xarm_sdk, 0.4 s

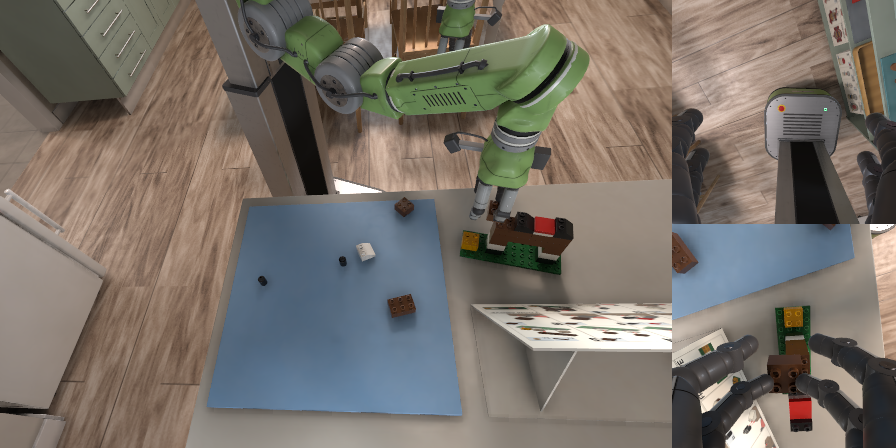R 546 -321 1035, -1 -1 -100, -10 99 0, 40, tips 19 -28 147, 18 28 147, -18 18 145, -18 -17 145. L 370 118 987, 0 0 -100, 0 -100 0, 126, tips 18 74 147, 18 -74 147, -18 -74 147, -18 74 147. Base. Camera 526 -744 1565, -33 46 -83, 90 42 -13
right.set_servo_cartesian([545.6, -320.8, 1035.3, -179.7, -0.6, -174.1])
right.set_gripper_position(268)
right.move_thumb(18.7, -27.8, 146.8)
right.move_index(18.4, 28.0, 146.8)
right.move_middle(-18.4, 17.6, 145.1)
right.move_ring(-18.4, -17.1, 145.3)
left.set_servo_cartesian([370.1, 117.9, 987.1, -179.9, 0.1, 0.0])
left.set_gripper_position(850)
left.move_thumb(18.4, 74.0, 146.6)
left.move_index(18.4, -74.1, 146.5)
left.move_middle(-18.4, -74.1, 146.5)
left.move_ring(-18.4, 74.1, 146.5)
base.move(0.0, 0.0, 0.0)

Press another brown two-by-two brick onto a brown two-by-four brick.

right.set_servo_cartesian([564.8, -300.0, 1025.6, -179.9, -0.2, -172.0])
right.set_gripper_position(269)
right.move_thumb(18.7, -27.0, 146.7)
right.move_index(18.4, 27.3, 146.7)
right.move_middle(-18.4, 1.6, 137.9)
right.move_ring(-18.4, -1.3, 138.2)
left.set_servo_cartesian([370.0, 118.0, 987.2, -180.0, 0.1, 0.0])
base.move(-0.1, 0.0, 0.0)
